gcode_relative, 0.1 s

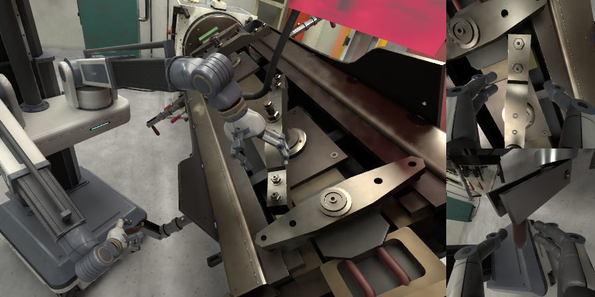R 474 -20 506, -35 73 -59, 72 -19 -66, 43, tips 0 -31 145, 12 29 147, -12 29 147. L 806 128 924, 54 32 -77, -77 -18 -62, 78, tips 0 48 146, 12 -47 146, -12 -47 146. Camera 921 -345 1273, -36 73 -58, 83 53 16

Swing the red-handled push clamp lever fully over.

T1 G91 G1 X0.0 Y0.0 Z0.0 A0.0 B0.0 C0.0 S33.3
T2 G91 G1 X0.0 Y0.0 Z0.0 A0.0 B0.0 C0.0 S78.3
